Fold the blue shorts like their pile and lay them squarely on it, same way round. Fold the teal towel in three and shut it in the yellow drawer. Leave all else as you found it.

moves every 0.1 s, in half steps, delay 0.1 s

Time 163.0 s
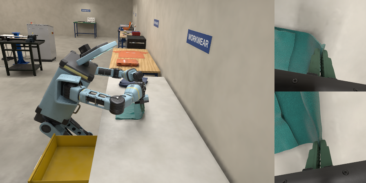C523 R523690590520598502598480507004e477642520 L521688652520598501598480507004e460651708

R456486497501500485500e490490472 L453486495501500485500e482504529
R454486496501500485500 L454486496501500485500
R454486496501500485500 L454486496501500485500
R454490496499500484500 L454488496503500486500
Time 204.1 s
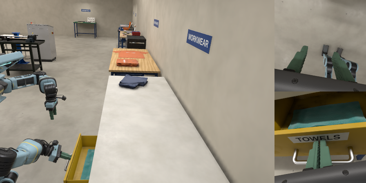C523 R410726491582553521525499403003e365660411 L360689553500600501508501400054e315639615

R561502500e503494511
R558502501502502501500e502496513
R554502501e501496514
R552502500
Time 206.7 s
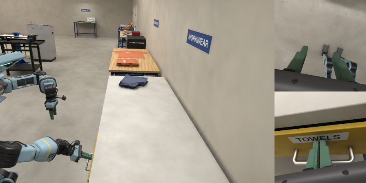C523 R440726493582554521525500403003e365658421 L360689553500600501508501400054e315639615

R520500497
R518500496
R517500498
R518500496
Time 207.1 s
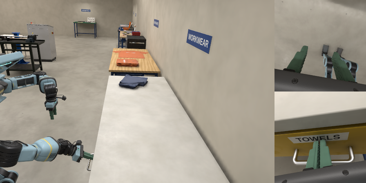C523 R442726494582554521525500403003e365658422 L360689553500600501508501400054e315639616

R518500496499500497500
R522500496
R503502499500500500500
hold
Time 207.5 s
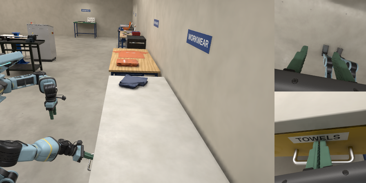C523 R443726494582553521525500403003e365659423 L360689553500600501508501400054e315639615

R503502499
hold
hold
hold
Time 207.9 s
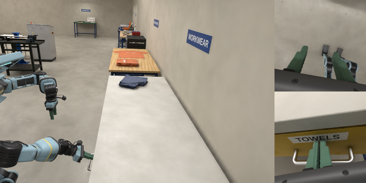C523 R443726493582554521525500403003e365659423 L360689553500600501508501400054e315639616

R485492494499500497500
R469482490
R460478490
R459478492500500500513e506480471 L500500500500500500509
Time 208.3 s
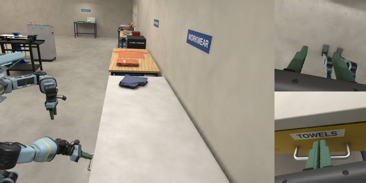C523 R439723492582553521525500403003e365658419 L361689553500600501508501400054e315639616

R454476485497502505500 L500500500
R449472477496504512515 L500500500500500500516
R444468473496504516500
R444468473496502516512e505462460 L500500500500500500509
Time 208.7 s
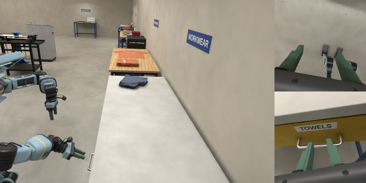C523 R428718488580557519523499403028e367653411 L361689553500600501508501400071e315639616

R444468473496502516500e503460463
R445470471496504516514e501464464 L500500500500500500506
R447466459498506517500e497466458
R448468448496508520515e495462450 L500500500500500500506
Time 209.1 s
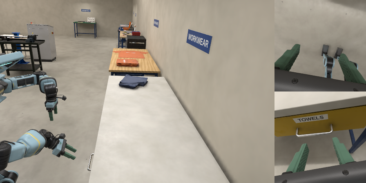C523 R416710482573567515521499402054e367645403 L361689553500600500508500400086e315638616

R449466442498508521500e491462448
R449468442498508521514e488462446 L500500500500500500506
R449468442497506523500
R449466442497506523515 L500500500500500500506
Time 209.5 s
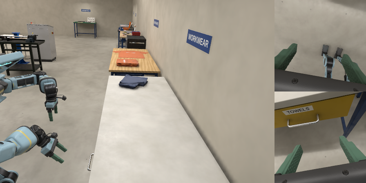C523 R405703469563577510515500401082e365637391 L361689553500600500508500400098e315638616

R448466441497508523500
R449466442498508521514 L500500500500500500506
R449466442496508520500e475466453
R451468447496508520500
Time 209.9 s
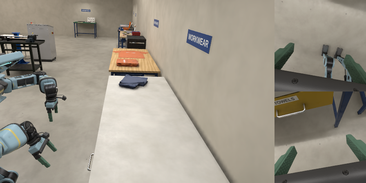C523 R394696456550587505510500401110e360631379 L361689553500600500508500400110e315638616

R470480466497504514500
R490494488
hold
hold
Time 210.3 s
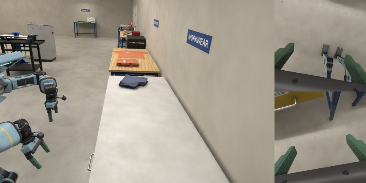C523 R388692450543590503508499400110e357626373 L361689553500600500508500400110e315638616

hold
hold
hold
hold
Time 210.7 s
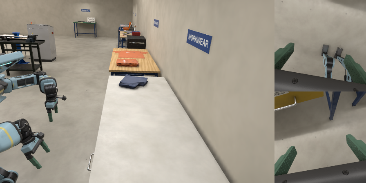C523 R388692450543590502508499400110e357626373 L361689553500600500508500400110e315638616

hold
hold
hold
hold
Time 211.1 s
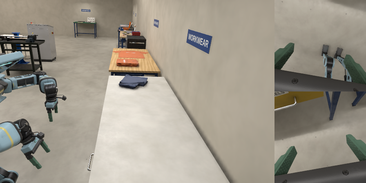C523 R388692450543590502508499400110e357626373 L361689553500600500508500400110e315638616

done
